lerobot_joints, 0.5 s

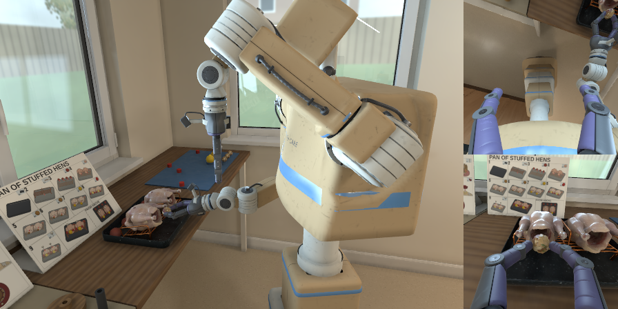R joints -8 8 -26 98 42 -18 94, 468 -308 99, 91 -28 -30, -29 -96 0, 26, tips 0 -21 146, 0 21 146. L joints 131 -12 -94 89 -77 40 -76, 283 -21 373, 0 0 -100, 0 -100 0, 126, tips 0 75 146, 0 -74 147. Torso joints 587. Base. Camera 287 735 659, -5 -95 -32, -100 6 -3
{"right_j1.pos": -7.6, "right_j2.pos": 7.6, "right_j3.pos": -25.6, "right_j4.pos": 97.5, "right_j5.pos": 42.1, "right_j6.pos": -17.7, "right_j7.pos": 94.4, "right_grip.pos": 21, "right_thumb_x.pos": 0.0, "right_thumb_y.pos": -21.5, "right_thumb_z.pos": 145.9, "right_index_x.pos": 0.0, "right_index_y.pos": 21.4, "right_index_z.pos": 146.5, "left_j1.pos": 130.8, "left_j2.pos": -12.2, "left_j3.pos": -93.8, "left_j4.pos": 88.6, "left_j5.pos": -77.1, "left_j6.pos": 39.6, "left_j7.pos": -75.9, "left_grip.pos": 100, "left_thumb_x.pos": 0.0, "left_thumb_y.pos": 74.6, "left_thumb_z.pos": 146.0, "left_index_x.pos": 0.0, "left_index_y.pos": -74.0, "left_index_z.pos": 146.6, "t1.pos": 587.2, "forward.pos": 0.0, "left.pos": 0.0, "turn_left.pos": 0.0}

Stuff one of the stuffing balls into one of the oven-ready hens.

{"right_j1.pos": -0.9, "right_j2.pos": 6.9, "right_j3.pos": -23.1, "right_j4.pos": 85.9, "right_j5.pos": 37.1, "right_j6.pos": -15.5, "right_j7.pos": 99.6, "right_grip.pos": 9, "right_thumb_x.pos": 0.0, "right_thumb_y.pos": -14.6, "right_thumb_z.pos": 144.0, "right_index_x.pos": 0.0, "right_index_y.pos": 11.7, "right_index_z.pos": 143.7, "left_j1.pos": 130.8, "left_j2.pos": -12.2, "left_j3.pos": -93.7, "left_j4.pos": 88.7, "left_j5.pos": -77.1, "left_j6.pos": 39.5, "left_j7.pos": -75.8, "left_grip.pos": 100, "left_thumb_x.pos": 0.0, "left_thumb_y.pos": 74.6, "left_thumb_z.pos": 146.0, "left_index_x.pos": 0.0, "left_index_y.pos": -74.0, "left_index_z.pos": 146.6, "t1.pos": 587.3, "forward.pos": 0.0, "left.pos": -0.1, "turn_left.pos": 0.0}
